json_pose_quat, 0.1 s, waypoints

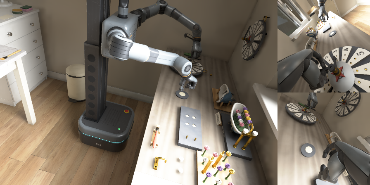R 543 -224 877, 0 -1 -100, 71 70 0, 11, tips 17 27 108, 26 65 109, 6 44 74, -13 40 67. L 595 275 862, 4 -3 -100, -34 94 -4, 0, tips 17 -35 107, 25 -53 109, 6 -45 64, -13 -42 57. Base. Camera 391 -1237 1530, -10 79 -60, 96 23 15
{"right": {"position": [0.543, -0.224, 0.877], "rotation": [0.002, 0.386, 0.922, -0.003], "gripper": 0.011, "thumb": [0.017, 0.027, 0.108], "index": [0.026, 0.065, 0.109], "middle": [0.006, 0.044, 0.074], "ring": [-0.013, 0.040, 0.067]}, "left": {"position": [0.595, 0.275, 0.862], "rotation": [0.017, -0.171, 0.985, -0.018], "gripper": 0.000, "thumb": [0.017, -0.035, 0.107], "index": [0.025, -0.053, 0.109], "middle": [0.006, -0.045, 0.064], "ring": [-0.013, -0.042, 0.057]}, "base": [0.000, 0.000, 0.000]}

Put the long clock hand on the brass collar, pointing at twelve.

{"right": {"position": [0.543, -0.225, 0.877], "gripper": 0.012, "middle": [0.006, 0.044, 0.075], "ring": [-0.013, 0.040, 0.066]}, "left": {"position": [0.596, 0.274, 0.858], "rotation": [0.022, -0.171, 0.985, -0.021], "thumb": [0.018, -0.038, 0.106], "index": [0.025, -0.051, 0.106], "ring": [-0.013, -0.041, 0.057]}, "base": [0.000, 0.000, 0.001]}
